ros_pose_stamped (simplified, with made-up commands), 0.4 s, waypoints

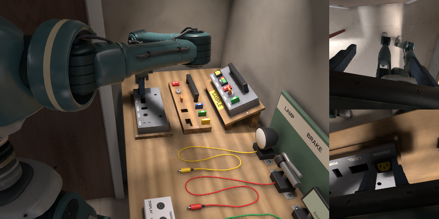R 471 -258 56, 0 -1 -100, 95 30 0, 31. L 290 197 299, 0 0 -100, 0 -100 0, 110. Base. Camera -404 -463 650, 78 10 -61, 14 -99 2
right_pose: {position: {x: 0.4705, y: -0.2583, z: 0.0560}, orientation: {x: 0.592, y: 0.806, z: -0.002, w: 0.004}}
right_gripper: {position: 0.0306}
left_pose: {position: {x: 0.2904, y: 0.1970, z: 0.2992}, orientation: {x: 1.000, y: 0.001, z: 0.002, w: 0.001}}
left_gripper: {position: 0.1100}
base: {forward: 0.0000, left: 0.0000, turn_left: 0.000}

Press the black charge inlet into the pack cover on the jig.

right_pose: {position: {x: 0.4705, y: -0.2586, z: 0.0600}, orientation: {x: 0.591, y: 0.807, z: -0.002, w: 0.000}}
right_gripper: {position: 0.0001}
left_pose: {position: {x: 0.2932, y: 0.1962, z: 0.2990}, orientation: {x: 1.000, y: 0.001, z: 0.000, w: 0.001}}
base: {forward: 0.0002, left: 0.0001, turn_left: 0.001}
